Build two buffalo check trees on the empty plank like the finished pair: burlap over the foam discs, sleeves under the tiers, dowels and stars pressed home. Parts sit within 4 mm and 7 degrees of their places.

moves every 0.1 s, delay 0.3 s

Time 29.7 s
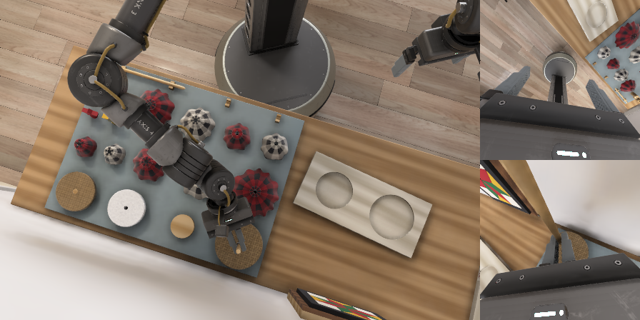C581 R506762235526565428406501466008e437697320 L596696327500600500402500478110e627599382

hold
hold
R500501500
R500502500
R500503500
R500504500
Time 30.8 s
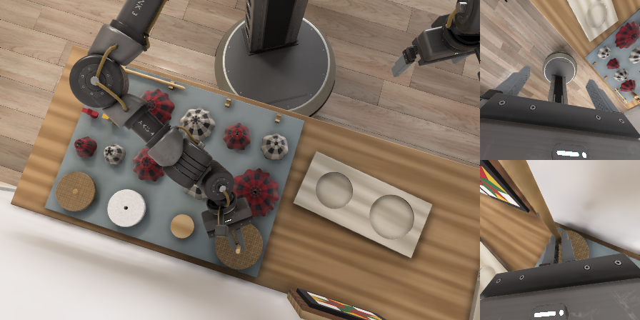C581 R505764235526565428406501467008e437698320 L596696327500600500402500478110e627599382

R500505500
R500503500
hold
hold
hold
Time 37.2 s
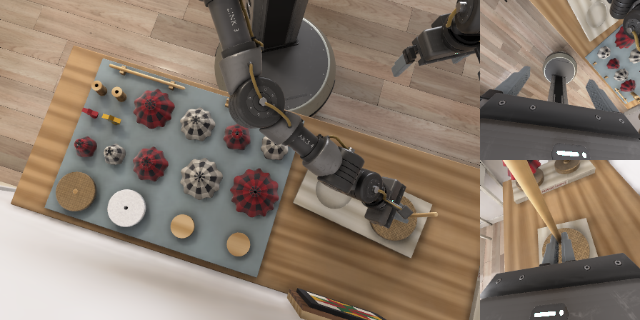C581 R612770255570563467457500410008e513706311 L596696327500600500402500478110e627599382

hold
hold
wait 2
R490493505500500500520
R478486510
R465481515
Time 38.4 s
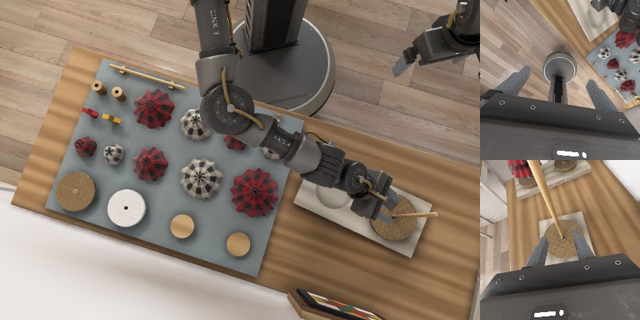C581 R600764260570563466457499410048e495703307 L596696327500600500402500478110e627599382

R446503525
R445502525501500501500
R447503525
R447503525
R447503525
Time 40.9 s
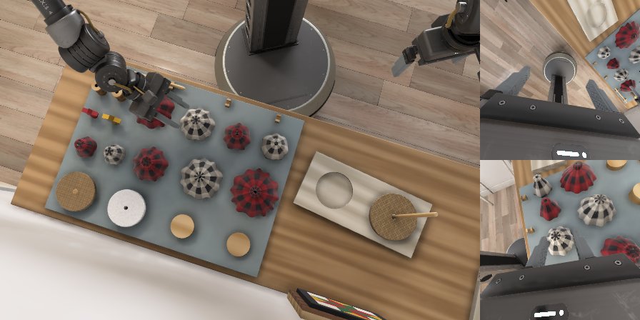C581 R465768322566568469457500410048e393680386 L596696327500600500402500478110e627599382

R447502524501500501500
R449502523
R451502522e501492516
R452502522500500501500e501494513
R457501520e501495509
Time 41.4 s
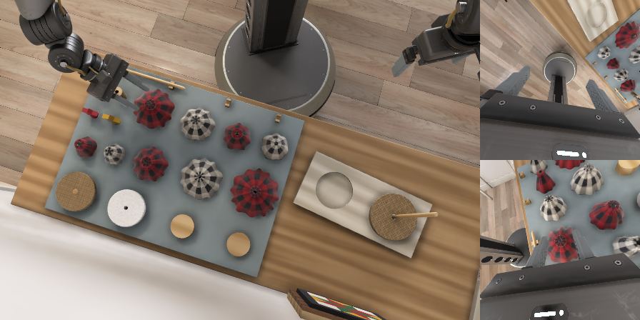C581 R439769334565569469457500410048e393673401 L596696327500600500402500478110e627599382

R473501513e501498502
R490501505
hold
hold
hold
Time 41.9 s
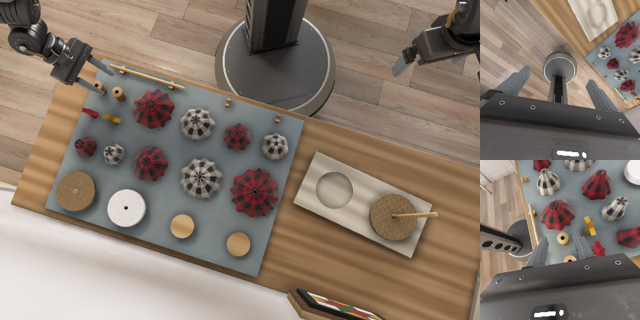C581 R417770344565570469457500410048e393670407 L596696327500600500402500478110e627599382

hold
hold
R505508497
R511517494501500501500
R514525493
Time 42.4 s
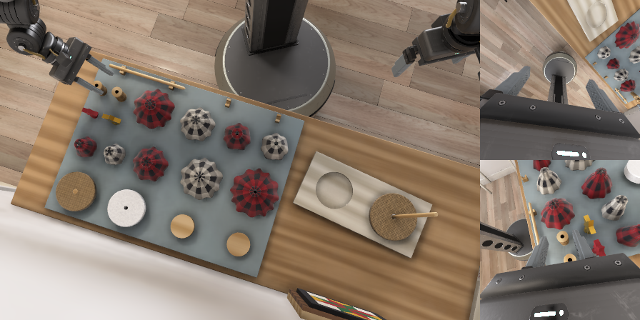C581 R417770344565570470457500410048e393670407 L596696327500600500402500478110e627599382

R512527494
R507524496500500501500
R503518498
R501511500
R500504501
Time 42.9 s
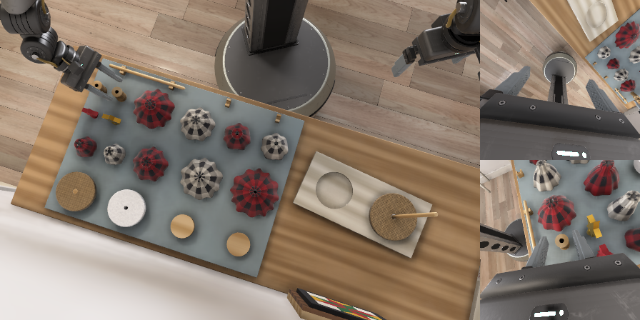C581 R421779342564571470457501410048e392675401 L596696327500600500402500478110e627599382

hold
hold
hold
R500500500500500500476
hold
hold
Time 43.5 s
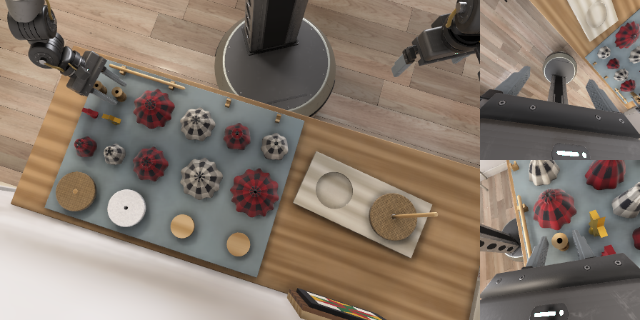C581 R422784341564571470458500409048e392677397 L596696327500600500402500478110e627599382

hold
hold
hold
hold
R500499500500500500493
R500499500500500500504
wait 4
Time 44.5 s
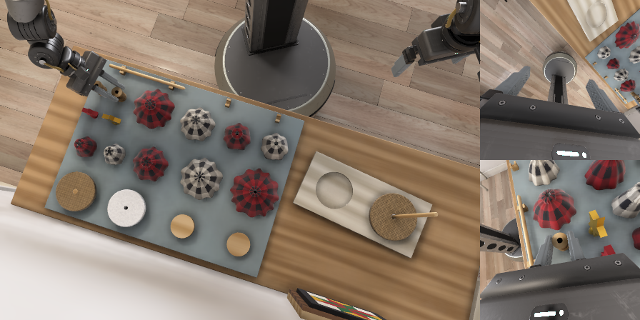C581 R422784341564571470458500409028e392677397 L596696327500600500402500478110e627599382

R501487500
R505473499
R516464494e501484521
R530464487e501488516
R541468481e501495507
R546473480
R548475478
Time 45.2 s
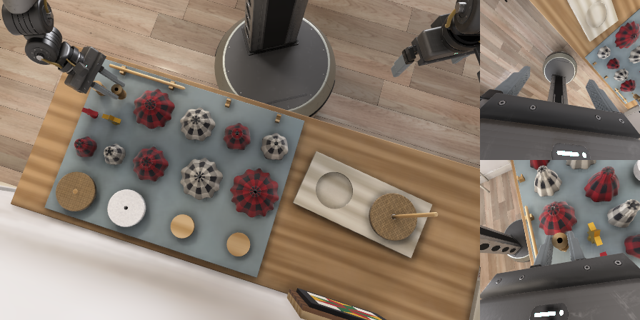C581 R426773340563571470457500410028e393673403 L596696327500600500402500478110e627599382

R549475478
R549475478
R549474478
R549475478
R549475478
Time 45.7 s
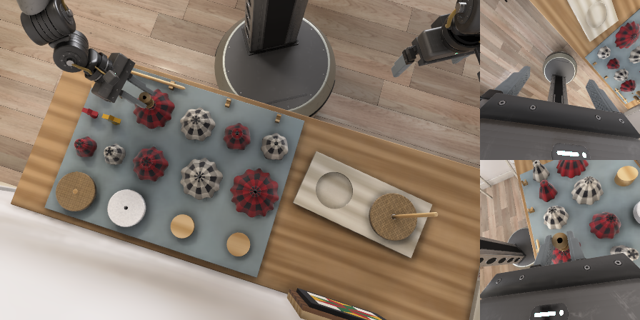C581 R449760329563571470458500409028e393672402 L596696327500600500402500478110e627599382

R549476477
R550477477
R550478478
R550478478
R550479477
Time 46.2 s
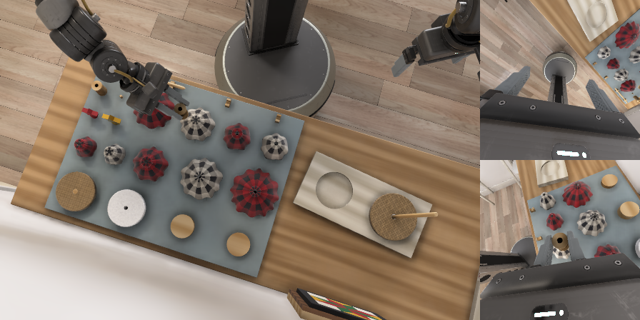C581 R474747318563571470458500409028e393676388 L596696327500600500402500478110e627599382

R550479477
R551480477e526505440
R551480477
R551481477
R551482478
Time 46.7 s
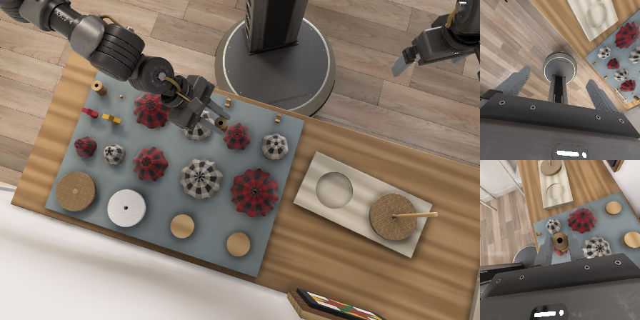C581 R499736306564571470458500409028e400684362 L596696327500600500402500478110e627599382

R552483477
R552484477
R552485477
R552485477
R552486477
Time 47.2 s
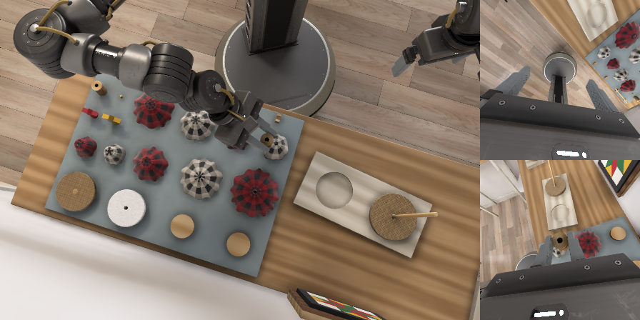C581 R525727295564571470458500409028e419683333 L596696327500600500402500478110e627599382

R552487477e549490472
R552487477e552489475
R552487477e552488479
R552488477
R552488476
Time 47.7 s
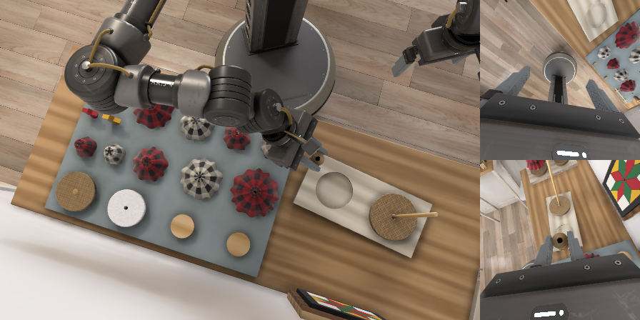C581 R551721283563571471458500409028e444679314 L596696327500600500402500478110e627599382

R553488476
R552489476
R552490476
R549490477
R541491481499501499500
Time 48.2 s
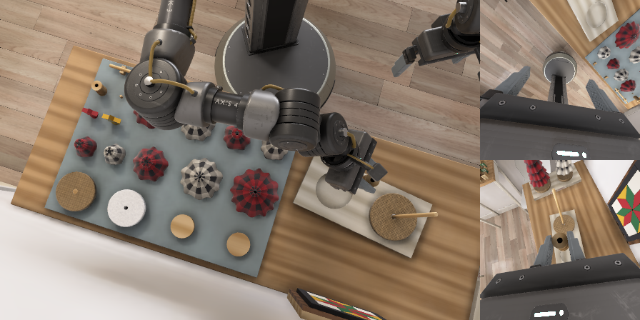C581 R578715271563572471458500409028e471674306 L596696327500600500402500478110e627599382

R530494486
R516496492
R505498496
hold
hold
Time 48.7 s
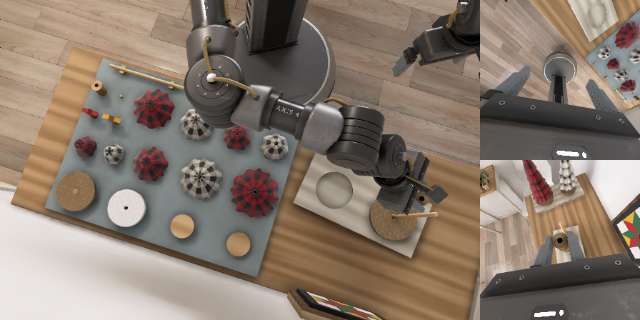C581 R598711262563571470457500410028e496669305 L596696327500600500402500478110e627599382

hold
hold
hold
hold
hold
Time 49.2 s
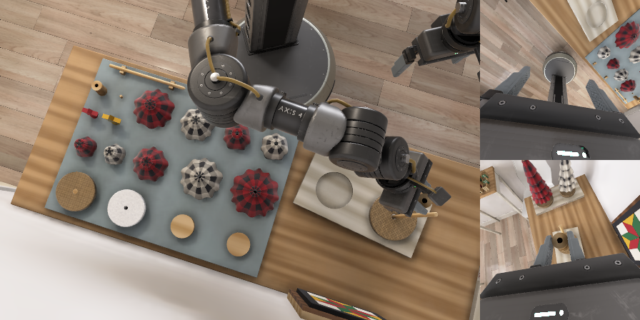C581 R599711261564571470457500410028e498669305 L596696327500600500402500478110e627599382

R508500496
R518501492
R528502488
R530503486500500500500
R524506489
R515508493500500500500
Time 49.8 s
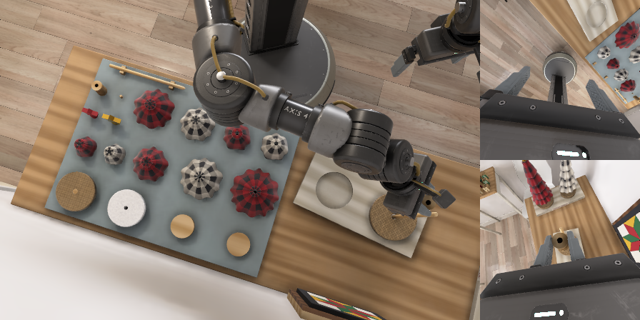C581 R602711260564571470457500410028e502669306 L595696327500600500402500478110e627599382

R506506497
hold
hold
hold
hold
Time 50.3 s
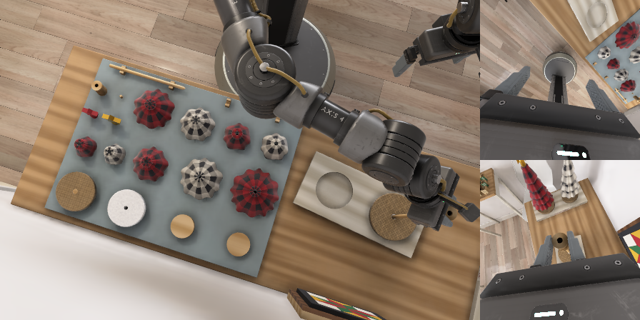C581 R612714255564571471458500409028e516669309 L596696327500600500402500478110e627599382

hold
hold
R499501500
R500502500
R500504500
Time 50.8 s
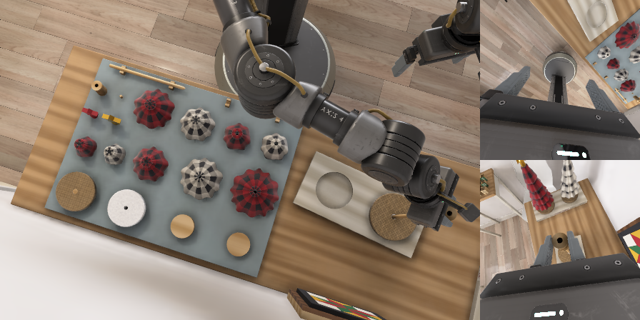C581 R612714255564571470458500409028e516669309 L596696327500600500402500478110e627599382

R501505500
R500506500
R500505500
R500503500
hold
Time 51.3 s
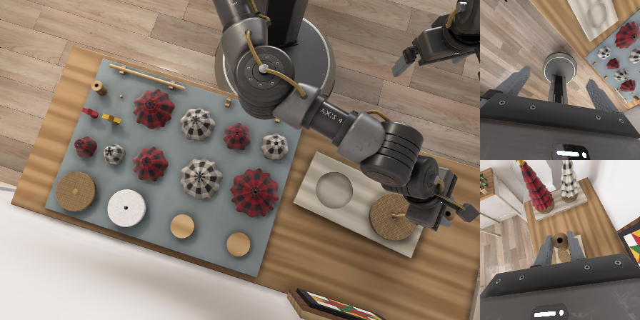C581 R612715255564571470458500409028e516670309 L596696327500600500402500478110e627599382

hold
R500516501
R500533500
R499546500
R499548499
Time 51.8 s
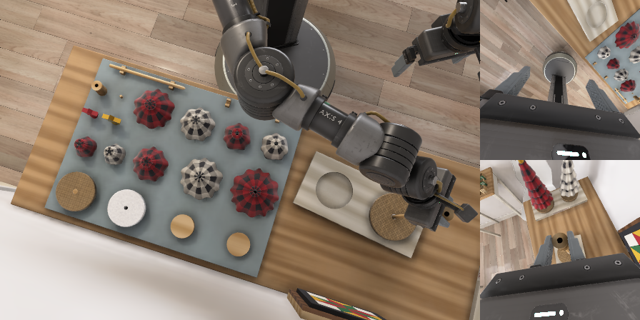C581 R612717255564571470458500409028e516671309 L596696327500600500402500478110e627599382

R499550500
R500550500
R500551501
R500550501
R500551501
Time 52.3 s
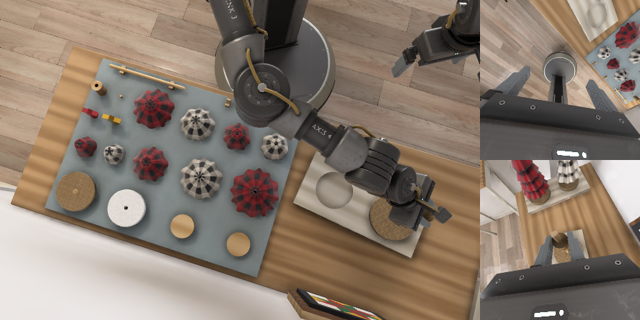C581 R612740255564571471458501409028e515684308 L596696327500600500402500478110e627599382

R500550500
R499548500
R499542500
R500530500
R500520500
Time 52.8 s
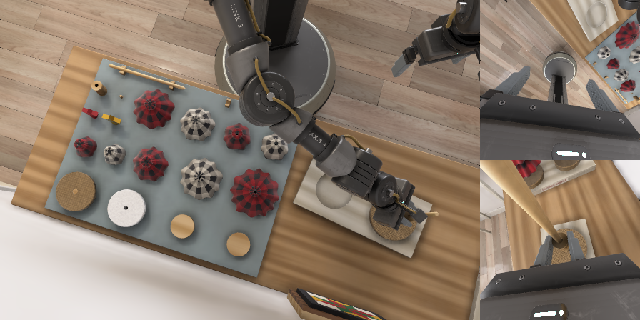C581 R612766255564571471458501409028e518700311 L596696327500600500402500478110e627599382

R500510500
hold
hold
hold
R500501501500500501520
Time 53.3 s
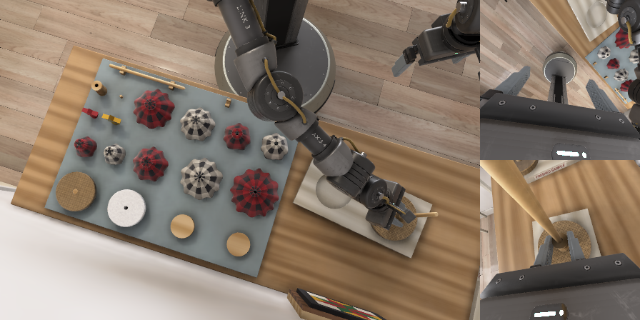C581 R612777255564571470458500409028e523708315 L596696327500600500402500478110e627599382

hold
hold
R500500500501500500500
hold
R500499500
hold
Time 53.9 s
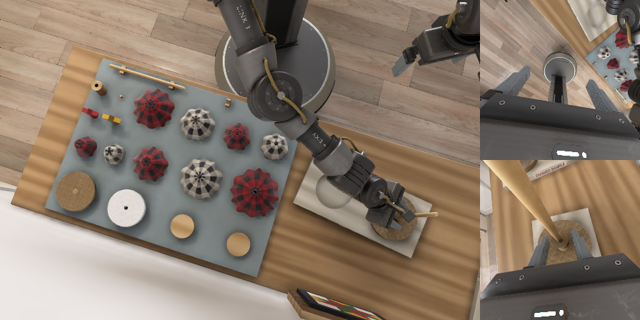C581 R612778255563571470458500409048e523708315 L596696327500600500402500478110e627599382

hold
R489493505
R476485511
R461480513500502500500
R453482515500503500500
R446488514500506500500
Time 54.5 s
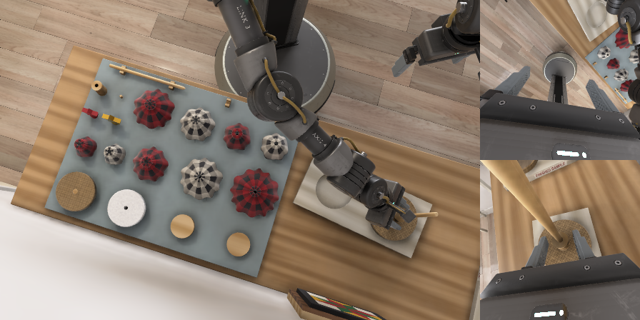C581 R611777256563572471458500409048e520708314 L596696327500600500402500478110e627599382

R442494513500509500500
R440498512500510500500
R438499511500510500500
R438500511500511499500
R438500511500511499500
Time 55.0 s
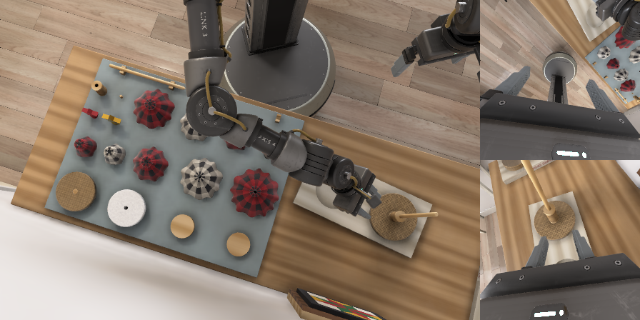C581 R588770263561571465450500413048e488706307 L596696327500600500402500478110e627599382

R439499511500511500500
R439499511501510501500
R439499511500510500500e451493519
R439500511500511500500
R438500511500511500500
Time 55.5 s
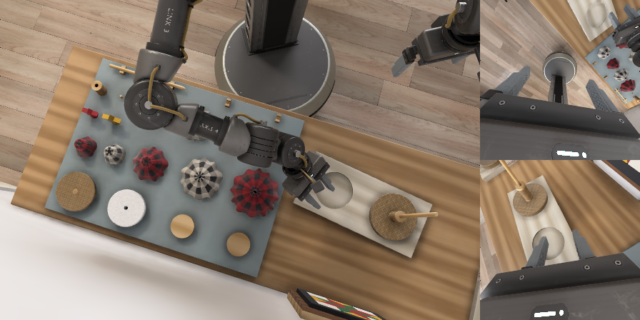C581 R557769268554571454435500424048e458707312 L596696327500600500402500478110e627599382

R440499511500510500500
R447499510500509500500
R457499508500508500500
R475500505
R491500502
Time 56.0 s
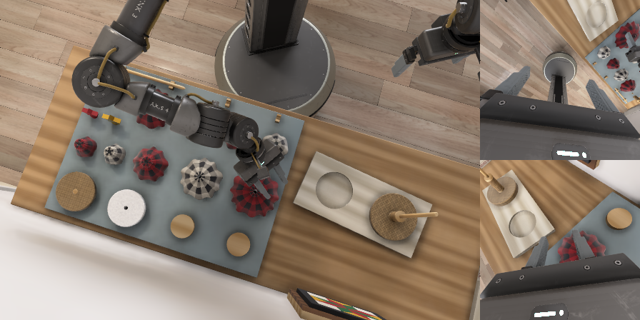C581 R526769274544571445422500437048e433704324 L596696327500600500402500478110e627599382

hold
hold
hold
hold
R503507495
